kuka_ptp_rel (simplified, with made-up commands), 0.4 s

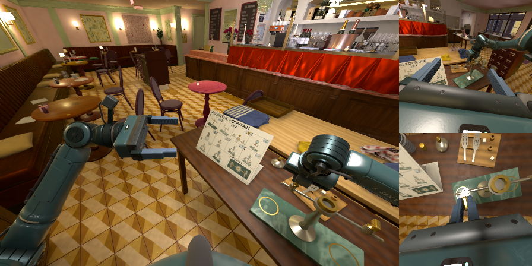R joints 37 65 -39 131 -129 106 92, 394 -334 1040, 30 -28 -91, -69 -72 0, 11. L joints 27 34 -12 121 108 -64 135, 402 69 1225, 9 -99 -7, -99 -9 -11, 110. Torso joints 495. Base. Head 0 36. Camera 117 0 1438, 81 0 -59, 0 -100 0

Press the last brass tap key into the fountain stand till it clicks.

R: PTP_REL {A1 -0.45, A2 0.40, A3 -0.17, A4 -4.66, A5 -1.06, A6 -3.69, A7 -3.61}
R: GRIP(0.0)
